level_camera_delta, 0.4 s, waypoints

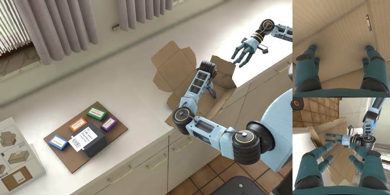R 419 929 1023, -67 52 -54, -40 -86 -32, 40, tips 18 -28 131, 19 28 131, -19 28 131, -19 -29 131. L 247 1105 931, -1 100 1, -92 0 -38, 112, tips 19 66 131, 19 -67 131, -19 -66 131, -19 66 131. Base. Camera 1119, -4 76 65, 100 5 0

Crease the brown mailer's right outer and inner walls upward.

R508497505502500497501t500500500i500500500m500500501r500500499 L500509499499501500490t500496501i500506502m500502501r500496501 B500500500
